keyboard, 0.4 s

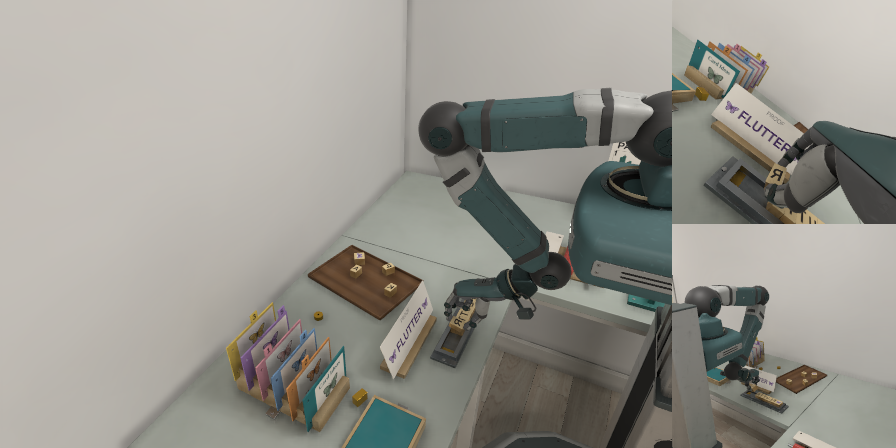R 231 775 773, -28 96 0, -83 -24 50, 15, tips 15 25 124, 15 65 125, 7 45 63. Camera 847, -3 54 84, 100 6 0

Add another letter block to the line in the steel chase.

> a1 f22 x15
